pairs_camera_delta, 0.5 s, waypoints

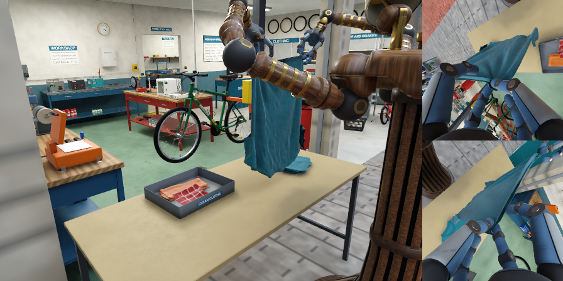R 531 -487 1640, -52 85 -7, -65 -34 68, 0, tips 0 -10 182, 55 0 179, 0 8 183, -55 0 178. L 229 -399 1390, 40 65 65, -27 76 -59, 1, tips 0 8 179, 55 0 179, 0 -12 179, -55 0 179. Base. Camera 789, -3 -96 -29

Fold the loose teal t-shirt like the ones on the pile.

R: position x=+0 y=+0 z=+0 rotation rx=-0.1 ry=+0.4 rz=+0.3 thumb thumb_x=+0 thumb_y=+35 thumb_z=-27 index index_x=+0 index_y=+0 index_z=+0 middle middle_x=+0 middle_y=-52 middle_z=-41 ring ring_x=+0 ring_y=+0 ring_z=+0 | L: position x=+0 y=+0 z=+0 rotation rx=+0.2 ry=+0.1 rz=-0.1 grip=-1 thumb thumb_x=+0 thumb_y=-29 thumb_z=-22 index index_x=+1 index_y=+0 index_z=+1 middle middle_x=+1 middle_y=+41 middle_z=-34 ring ring_x=-1 ring_y=+0 ring_z=+1 | base forward=+0 left=+1 turn_left=+0.0
